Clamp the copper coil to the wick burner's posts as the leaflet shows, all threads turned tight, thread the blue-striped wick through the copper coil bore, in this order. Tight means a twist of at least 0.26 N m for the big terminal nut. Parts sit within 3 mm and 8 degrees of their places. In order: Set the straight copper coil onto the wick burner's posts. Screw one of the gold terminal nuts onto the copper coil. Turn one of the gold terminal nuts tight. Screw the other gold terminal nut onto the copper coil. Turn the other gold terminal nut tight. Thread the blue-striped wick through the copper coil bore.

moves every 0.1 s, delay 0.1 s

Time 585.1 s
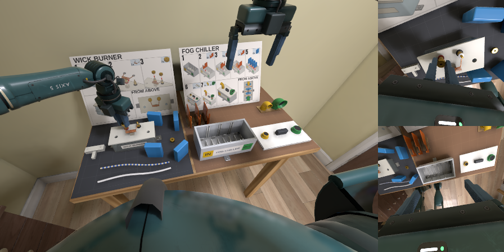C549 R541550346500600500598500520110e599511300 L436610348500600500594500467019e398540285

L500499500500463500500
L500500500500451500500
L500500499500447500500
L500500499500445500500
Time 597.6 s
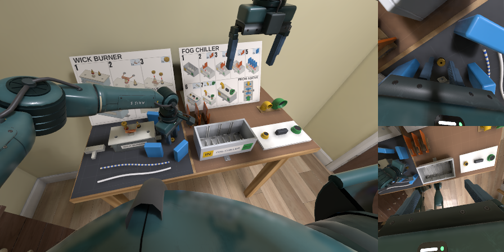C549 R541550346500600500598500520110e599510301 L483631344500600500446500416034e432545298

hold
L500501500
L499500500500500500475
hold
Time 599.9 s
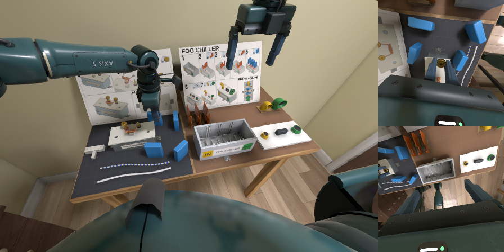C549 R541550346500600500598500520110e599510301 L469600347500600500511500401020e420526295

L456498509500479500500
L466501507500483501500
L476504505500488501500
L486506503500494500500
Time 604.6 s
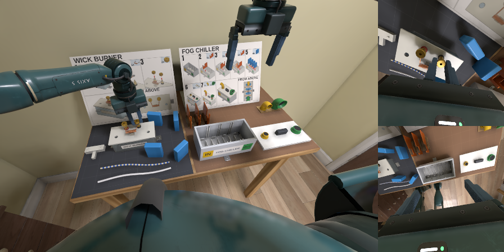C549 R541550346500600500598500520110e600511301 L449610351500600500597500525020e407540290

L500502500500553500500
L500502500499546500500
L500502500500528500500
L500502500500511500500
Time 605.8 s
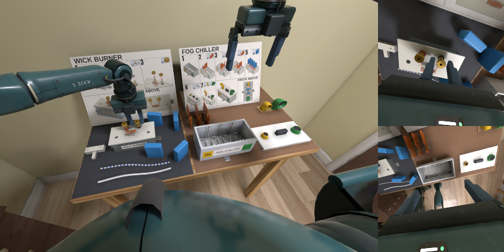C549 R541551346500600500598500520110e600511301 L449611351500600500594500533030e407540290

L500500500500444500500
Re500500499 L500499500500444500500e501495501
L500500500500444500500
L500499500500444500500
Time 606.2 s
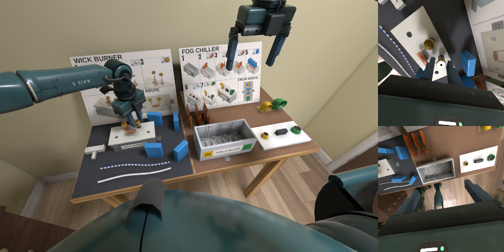C549 R542550346500600500598500520110e599510300 L449610351500600500532500595029e407538291

L500500500500444500500
L500500500500444500500
L500500500500445500500
L500500500500445500500e502493501
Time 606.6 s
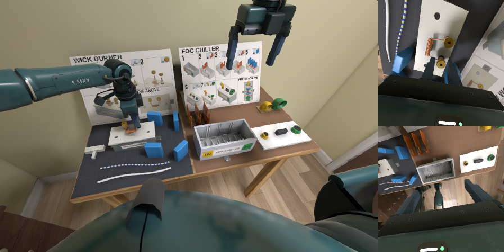C549 R541550346500600500598500520110e599510300 L449610351500600500454500589029e407538291

L500500500500444501500
L500500500500444501500
L500500500500444500500
L500500500500444500500
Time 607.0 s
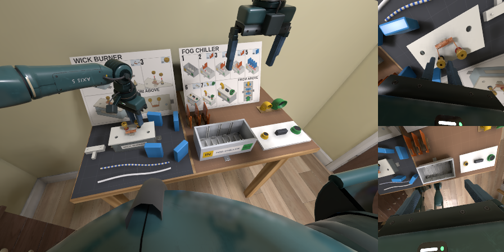C549 R541550346500600500598500520110e599510300 L449611351500600500408500539029e408536291

L500500500500444500500
L500500500500445500500
L500500500500445500500
L500500500500444501500
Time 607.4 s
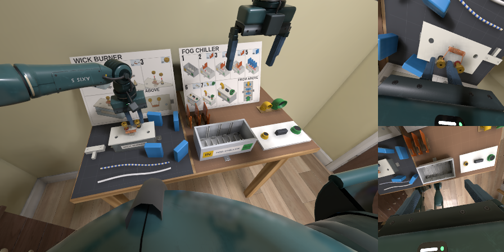C549 R541550346500600500598500520110e599510300 L449611351500600500408500461029e408535291

L501500500500444501500
L500500500500444500500
L499500500500444500500e502493500
L499500500500445500500
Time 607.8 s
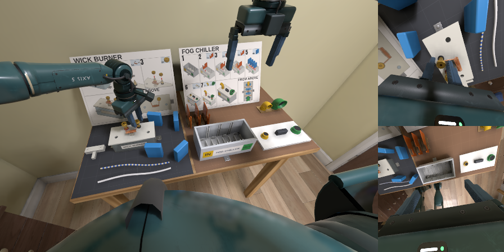C549 R541550346500600500598500520110e600510300 L449611351500600500474500403029e409533291

L501499501500449500500
L501500500500459500481
L500500500500491500500
L500500500500524500500
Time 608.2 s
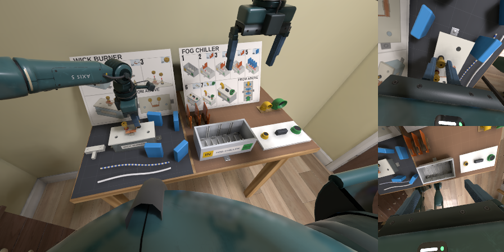C549 R541550346500600500598500520110e600510300 L449611351500600500524500403020e410531291

L500500500500545500500
L500500500500553500500
L500500500500556500500
L500500500500556500500
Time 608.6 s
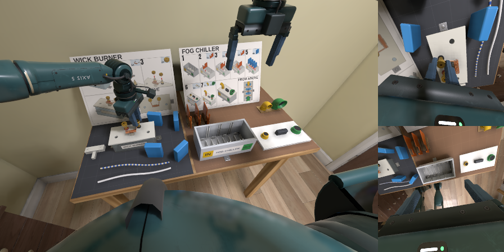C549 R541550346500600500598500520110e600510300 L449611351500600500464500407019e409533291

L500500500500556500500
L500500500500556500500
L500500500500556500500e500500500
L500500500500556500500
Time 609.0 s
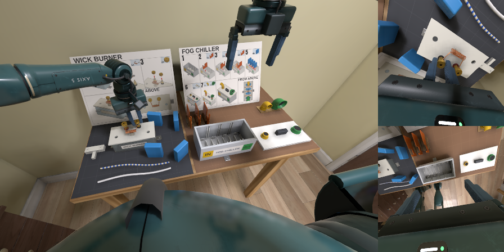C549 R541550346500600500598500520110e600510300 L449611351500600500408500461019e408535291

L500500500500556500500
L500500500500555500500
L500500500500556500500
L500500500500556500500
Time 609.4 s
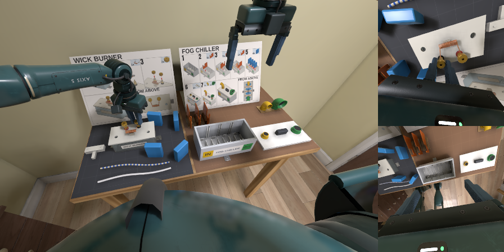C549 R541550346500600500598500520110e599510300 L449610351500600500412500548019e408536291

L500500500499556500500
L500500500499555500500
L501500500500556500500
L501500500500556499500
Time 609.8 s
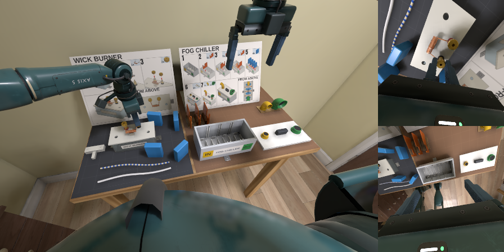C549 R541550346500600500598500520110e600510300 L449610351500600500473500596019e407538291

L501500500500556499500
L501500500500556499500
L501500500500556500500e500498499
L501500499500556500500
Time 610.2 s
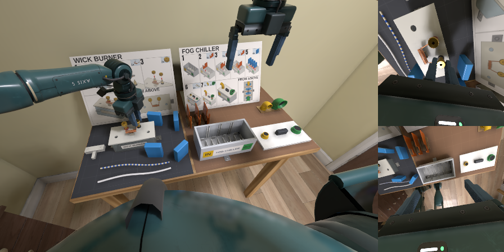C549 R542550346500600500598500520110e600510300 L449610351500600500551500586019e407539291

L501500499499556500500
L500500499499556500500
L500500499499555500500
L500500499500555500500
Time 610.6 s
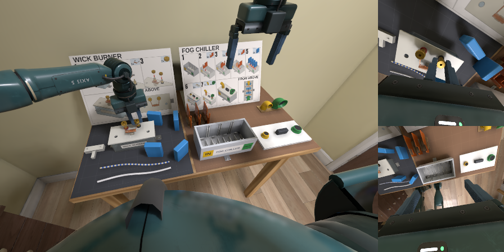C549 R541550346500600500598500520110e599510300 L449610351500600500597500524019e407539290

L500500499500551500500
L500500499499544500500
L500500499499527500500
L500500499499511500500
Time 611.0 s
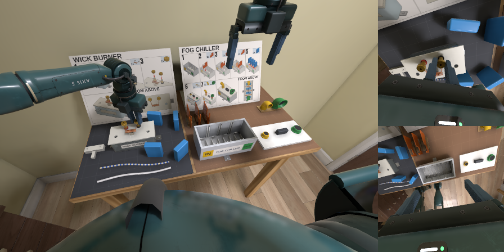C549 R541550346500600500598500520110e599510300 L449610351500600500594500465019e407540290

hold
hold
L500500499500482500510
L500500499500463500500
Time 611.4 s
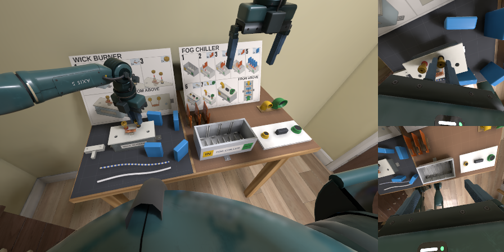C549 R541550346500600500598500520110e599510300 L449610351500600500593500464019e407540290

L500499500500451500500e500496500
L500499501500447500500
L500500500500445500500
L500501500500444500500
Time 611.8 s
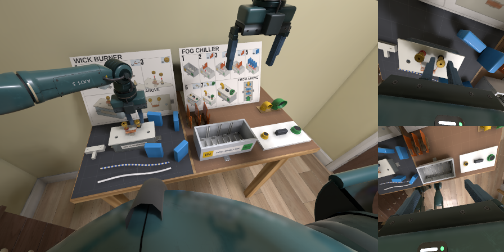C549 R541550346500600500598500520110e599510300 L449611351500600500590500543029e407540291

L500500500500444500500
L500499500500444500500e502495501
L499500500500444500500
L500500500500444500500
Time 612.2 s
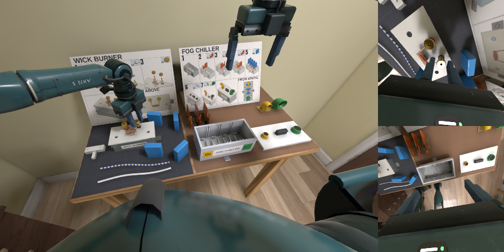C549 R541550346500600500598500520110e599510300 L449610351500600500532500595029e407539291

L500501500500444500500
L500500500500444500500
L500499500500445500500
L500499500500445501500
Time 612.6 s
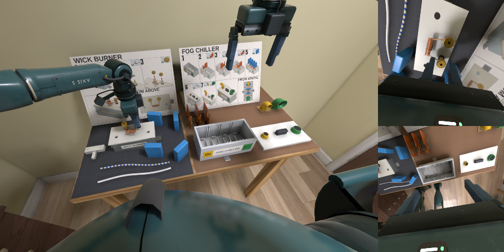C549 R541550346500600500598500520110e600510300 L449611351500600500454500589029e407538291

L500500500500444501500e502493500
L500500500500444500500
L500500500500444500500
L500500500500444500500
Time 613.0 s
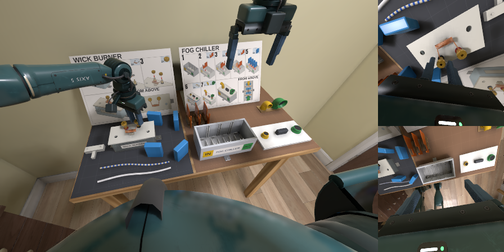C549 R541550346500600500598500520110e599510300 L449610351500600500404500529029e408535291

L500500500500445500500
L500500500500445500500
L500500500500444501500
L500500500500444501500
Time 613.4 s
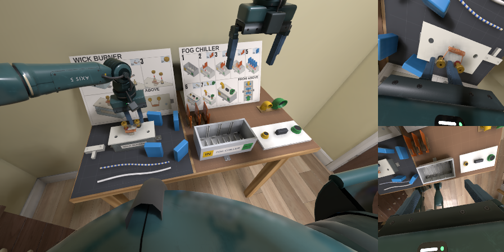C549 R541550346500600500598500520110e599510300 L449610351500600500413500452029e408534291

L501500500500444500500
L500500500500444500500e503493501
L500500500500444500500
L500499501500445500500
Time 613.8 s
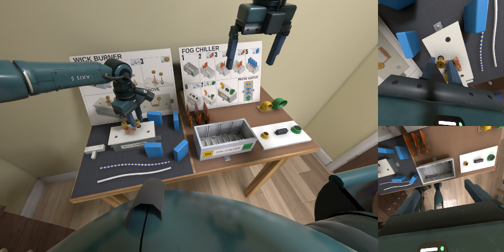C549 R541550346500600500598500520110e599510300 L449610351500600500465500406029e409533291

L500500500500449500500
L500500500500459500480
L500500500500491500500
L500500500500524500500
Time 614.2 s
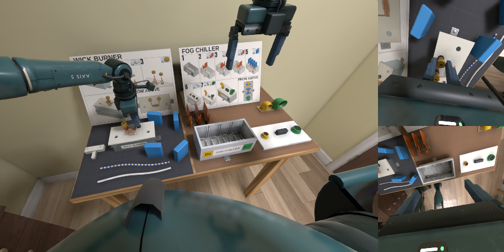C549 R541550346500600500598500520110e599510300 L449610351500600500528500404020e410531291

L500500500500545500500
L500500500500553500500
L500500500500556500500
L500500500500556500500
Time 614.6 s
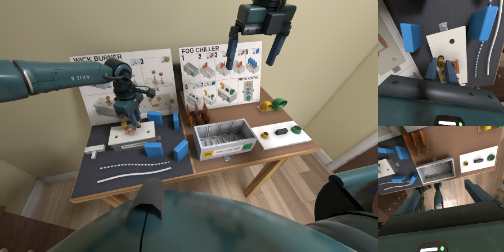C549 R541550346500600500598500520110e599510300 L449610351500600500464500407019e409533291

L500500500500556500500
L500500500500556500500
L500500500500556500500e500500500
L500500500500556500500
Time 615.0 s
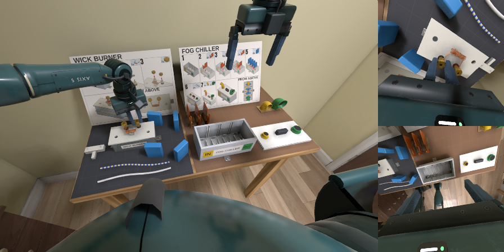C549 R541550346500600500598500520110e599510300 L449610351500600500405500470019e408535291

L500500500500556500500
L500500500500555500500
L500500500500556500500
L500500500500556500500
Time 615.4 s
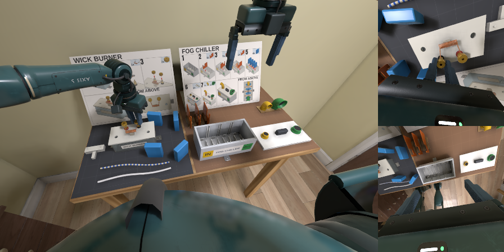C549 R541550346500600500598500520110e599510300 L449610351500600500408500538019e408536291

L500500500499556500500
L500500500499556500500
L500500500500556500500
L500500500500555499500
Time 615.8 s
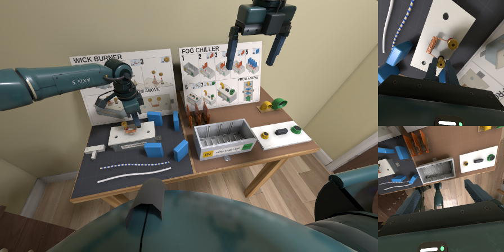C549 R541550346500600500598500520110e599510300 L449610351500600500464500593019e408538291

L500500500500555499500
L500500500500556500500
L500500500500556500500e501500501
L500500500500556500500
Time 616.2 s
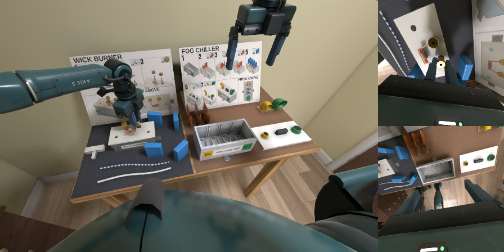C549 R541550346500600500598500520110e600510300 L449611351500600500550500586019e407539290

L500500499500556500500
L500500499500556500500
L500499499499556500500
L500499499499555500500
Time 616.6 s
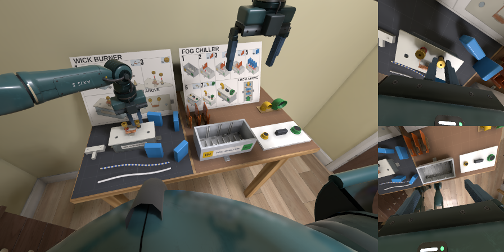C549 R541551346500600500598500520110e600510300 L449611351500600500597500524019e407540290

L500499499500551500500
L500499499500544500500
L500499499500527500500
L500499499499511500500
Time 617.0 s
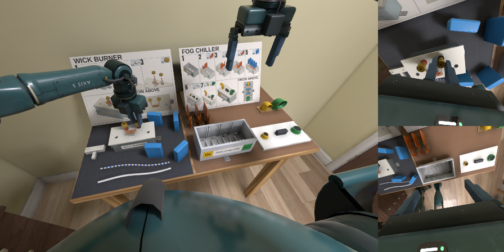C549 R541551346500600500598500520110e600510300 L449611351500600501594500465019e406541290

hold
hold
L500499499500482500510
L500499499500463500500e500496501
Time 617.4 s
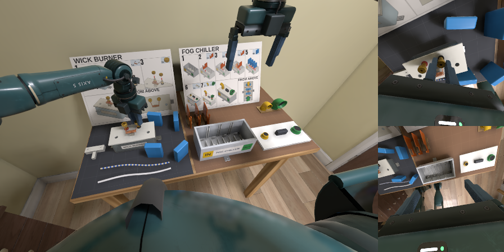C549 R541551346500600500598500520110e600510300 L449611351500600500595500470023e407541290

L500499500500451500500
L500500501500447500500
L500500500500444500500
L500500500500444500500
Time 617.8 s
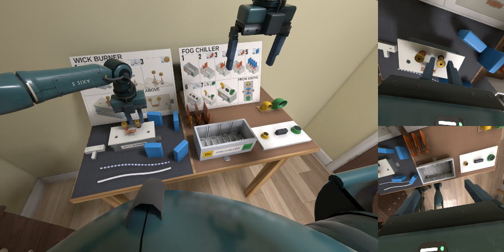C549 R541550346500600500598500520110e599510300 L449610351500600500594500533029e407540290

L500500500500444500500
L500500500500444500500e501495500
L500500500500444500500
L500500500500445500500
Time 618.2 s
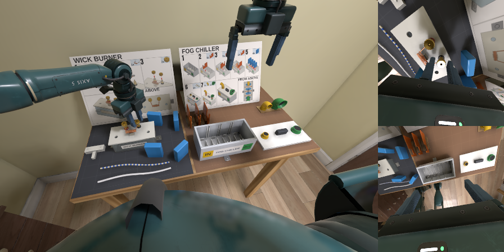C549 R541550346500600500598500520110e599510300 L449610351500600500541500591029e407539290

L500501500500445500500
L500500500500444500500
L500500500500444500500
L500500500500444500500
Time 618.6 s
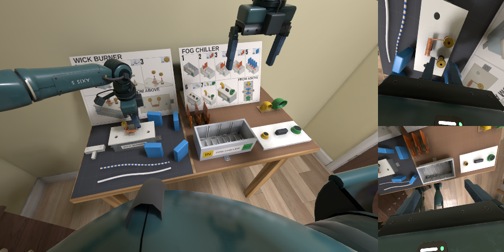C549 R541550346500600500598500520110e599510300 L449610351500600500463500593029e407538291

L500500500500444501500e503493501
L500499500500444501500
L500499500500444500500
L500500500500445500500
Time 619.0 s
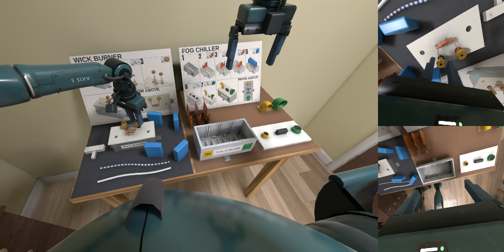C549 R541550346500600500598500520110e599510300 L449610351500600500408500538029e408536291

L500500500500445500500
L501500500500444500500
L500500500500444500500
L500500500500444500500
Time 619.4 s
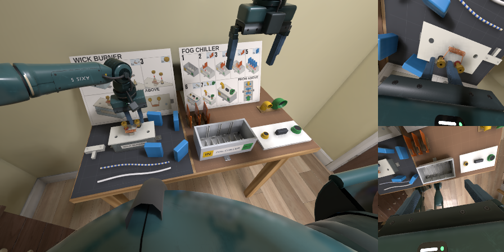C549 R541550346500600500598500520110e599510300 L449610351500600500413500451029e408535291

L500500500500444500500
L500500500500444500500
L500500500500445500500e504492502
L500500500500445500500
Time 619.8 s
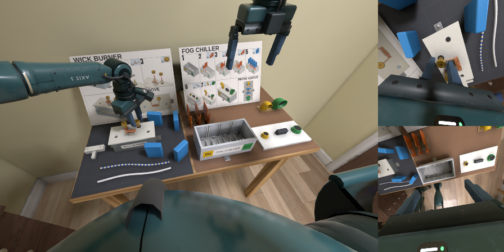C549 R541550346500600500598500520110e599510300 L449610351500600500474500403029e409533291

L500499500500449500500
L500500500499459500480
L500500500500490500500
L500500500500524500500
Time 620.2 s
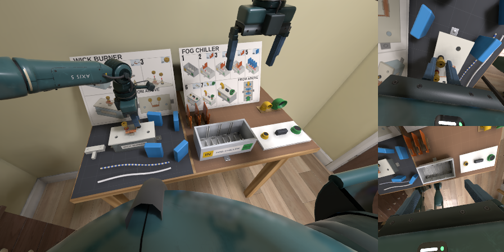C549 R541550346500600500598500520110e599510300 L449611351500600500524500403020e410531291

L500500500500546500500
L500500500500553500500
L500500500500555500500
L500500500500556500500
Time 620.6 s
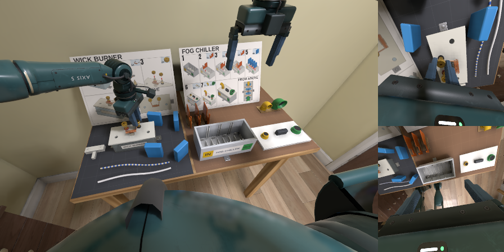C549 R541550346500600500598500520110e600510300 L449611351500600500455500411020e409534291

L500500500500556500500
L500500500500556500500
L500500500500556500500
L500500500500556500500
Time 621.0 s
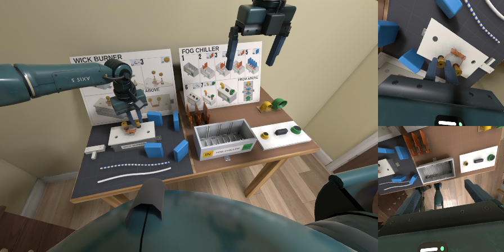C549 R541550346500600500598500520110e600510300 L449611351500600500405500470020e408536291

L500500500500556500500
L500500500500556500500
L500500500500556500500e500500500
L500500500500555500500
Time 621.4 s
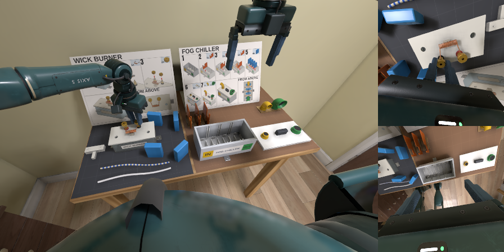C549 R541550346500600500598500520110e600510300 L449610351500600500412500548020e408537291

L500500500500556500500
L500500500500556500500
L500500500499556500500
L500500500499556500500
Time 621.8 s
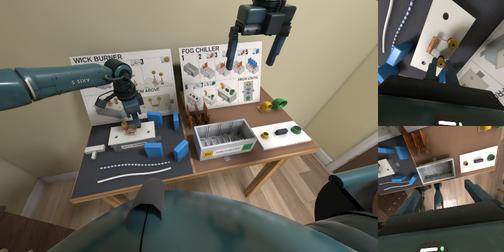C549 R541550346500600500598500520110e600510300 L449610351500600500473500596020e407538291

L500500500500556499500
L500500500500555499500
L500500500500555500500
L500500500500556500500
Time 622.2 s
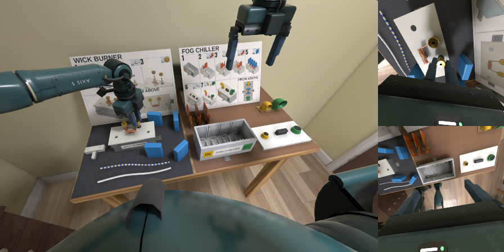C549 R541550346500600500598500520110e600510300 L449610351500600500541500591020e407539290

L500500499500556500500e500499501
L500500499500556500500
L500500499500556500500
L500500499499555500500
